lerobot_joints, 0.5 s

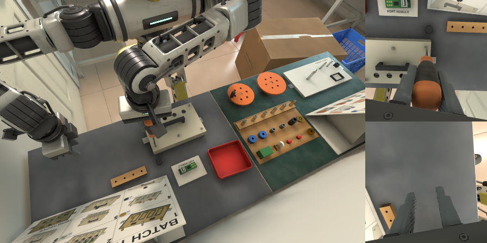R joints 100 97 -98 127 -89 93 -55, 292 -391 912, 0 0 -100, -100 9 0, 30. L joints 113 -17 -97 64 116 -87 63, 377 -164 1007, 0 0 -100, -28 -96 0, 29. Torso joints 359. Base. Camera 607 -212 1451, -40 26 -88, 48 88 5
{"right_j1.pos": 100.4, "right_j2.pos": 97.0, "right_j3.pos": -97.8, "right_j4.pos": 127.3, "right_j5.pos": -89.2, "right_j6.pos": 92.9, "right_j7.pos": -54.5, "right_grip.pos": 27, "left_j1.pos": 113.3, "left_j2.pos": -17.1, "left_j3.pos": -97.3, "left_j4.pos": 64.4, "left_j5.pos": 116.5, "left_j6.pos": -87.5, "left_j7.pos": 63.4, "left_grip.pos": 26, "t1.pos": 358.6, "forward.pos": 0.0, "left.pos": 0.0, "turn_left.pos": 0.0}

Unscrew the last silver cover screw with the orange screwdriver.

{"right_j1.pos": 100.4, "right_j2.pos": 97.0, "right_j3.pos": -97.8, "right_j4.pos": 127.3, "right_j5.pos": -89.2, "right_j6.pos": 92.9, "right_j7.pos": -54.5, "right_grip.pos": 27, "left_j1.pos": 108.5, "left_j2.pos": -16.7, "left_j3.pos": -91.1, "left_j4.pos": 64.4, "left_j5.pos": 108.8, "left_j6.pos": -92.2, "left_j7.pos": -2.9, "left_grip.pos": 1, "t1.pos": 358.6, "forward.pos": 0.0, "left.pos": 0.0, "turn_left.pos": 0.0}
